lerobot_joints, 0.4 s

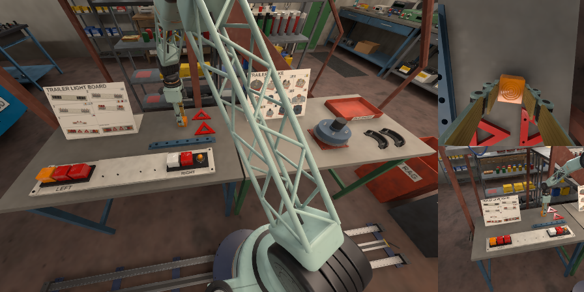R joints -22 47 89 0 44 -58, 833 329 46, 1 0 -100, 99 -16 1, 55. Torso joints 111. Base. Camera 56 199 675, 63 -10 -77, -15 -99 0
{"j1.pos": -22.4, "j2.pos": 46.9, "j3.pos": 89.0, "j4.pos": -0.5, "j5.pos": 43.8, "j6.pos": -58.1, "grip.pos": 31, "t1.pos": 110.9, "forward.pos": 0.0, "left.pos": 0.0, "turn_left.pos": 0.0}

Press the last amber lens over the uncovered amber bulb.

{"j1.pos": -22.5, "j2.pos": 45.7, "j3.pos": 90.0, "j4.pos": -0.5, "j5.pos": 43.7, "j6.pos": -58.0, "grip.pos": 26, "t1.pos": 110.8, "forward.pos": -0.1, "left.pos": 0.1, "turn_left.pos": 0.0}
